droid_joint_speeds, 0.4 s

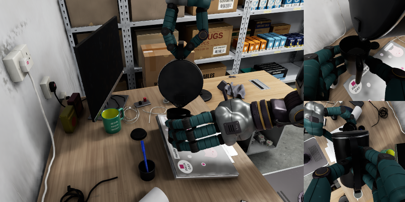R joints 24 26 21 97 -15 46 27, 740 -254 416, 21 29 -94, 89 -45 6, 0, tips 0 -10 229, 37 7 234, 0 11 234, -37 2 231. L joints -24 64 -22 118 -19 -60 73, 794 -91 205, 76 -48 -43, -62 -73 -29, 57, tips 0 45 231, 37 -40 234, 0 -41 234, -37 -38 234. Torso joints 183. Camera 987 419 682, -16 -82 -55, -98 22 -4

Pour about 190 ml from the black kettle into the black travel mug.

[-0.26, 0.03, -0.11, -0.08, -0.22, 0.13, 0.28, 1.00, 0.000, 0.000, 0.000, 0.000, 0.000, 0.000, 0.000, 0.000, 0.000, 0.000, 0.000, 0.000, 0.00, 0.00, 0.00, 0.00, 0.00, 0.00, 0.00, 0.79, 0.000, 0.000, 0.000, 0.000, 0.000, 0.000, 0.000, 0.000, 0.000, 0.000, 0.000, 0.000, 0.000]
